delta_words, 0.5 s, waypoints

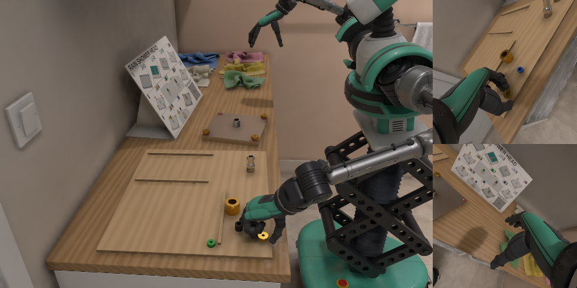R 190 386 1501, 0 100 0, -100 0 10, 96, tips 15 -12 123, 21 106 124, 4 106 125, -13 107 122, -28 104 102. L 92 600 640, 0 100 0, 83 0 -56, 30, tips 15 -24 124, 24 -69 126, 6 -69 125, -10 -40 65, -22 -40 59. Base. Camera 625, -1 49 87, 100 3 0

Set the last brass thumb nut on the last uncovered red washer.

R right 0 tipaway 0 L down 3 tipaway 0 close 10t500496500i500506500m500506500r500500500l500500500 B500500500
